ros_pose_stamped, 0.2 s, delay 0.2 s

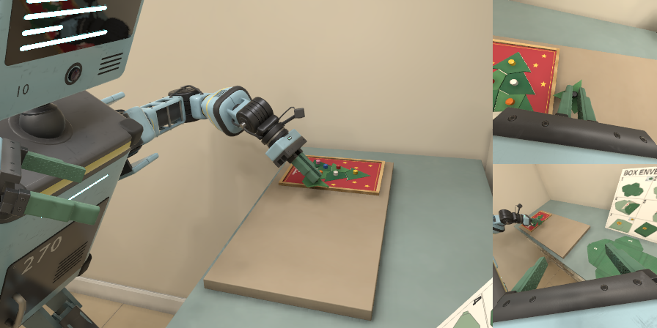R 351 -169 297, 58 64 -50, 73 -68 -3, 110. L 504 423 77, 75 -10 -66, -12 -99 1, 11. Base. Camera 727 -542 522, -35 85 -38, 93 36 -5
right_pose: {position: {x: 0.3515, y: -0.1690, z: 0.2970}, orientation: {x: -0.797, y: -0.337, z: -0.454, w: 0.212}}
right_gripper: {position: 0.1100}
left_pose: {position: {x: 0.5036, y: 0.4235, z: 0.0769}, orientation: {x: 0.909, y: -0.055, z: 0.412, w: 0.029}}
left_gripper: {position: 0.0111}
base: {forward: 0.0000, left: 0.0000, turn_left: 0.000}

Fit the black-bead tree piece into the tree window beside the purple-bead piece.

right_pose: {position: {x: 0.3517, y: -0.1691, z: 0.2970}, orientation: {x: -0.797, y: -0.337, z: -0.454, w: 0.212}}
left_pose: {position: {x: 0.4827, y: 0.4952, z: 0.0748}, orientation: {x: 0.892, y: -0.190, z: 0.401, w: 0.089}}
left_gripper: {position: 0.0000}
base: {forward: -0.0002, left: 0.0002, turn_left: 0.000}
